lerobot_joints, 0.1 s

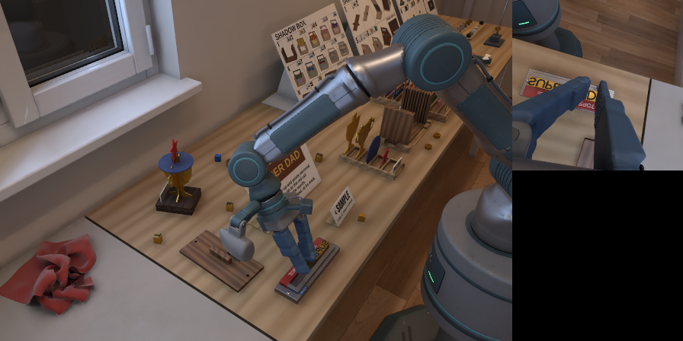R joints -16 40 90 21 77 33, 492 225 67, -49 23 -84, 45 89 -2, 14. Torso joints 34. Base. Camera 472 855 785, 15 -79 -60, -98 -18 -1
{"j1.pos": -16.1, "j2.pos": 39.7, "j3.pos": 89.9, "j4.pos": 21.5, "j5.pos": 76.8, "j6.pos": 33.1, "grip.pos": 15, "t1.pos": 34.1, "forward.pos": 0.0, "left.pos": 0.0, "turn_left.pos": 0.0}

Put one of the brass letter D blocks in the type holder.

{"j1.pos": -15.7, "j2.pos": 39.8, "j3.pos": 90.6, "j4.pos": 22.1, "j5.pos": 75.7, "j6.pos": 31.9, "grip.pos": 0, "t1.pos": 34.1, "forward.pos": 0.1, "left.pos": 0.0, "turn_left.pos": 0.0}
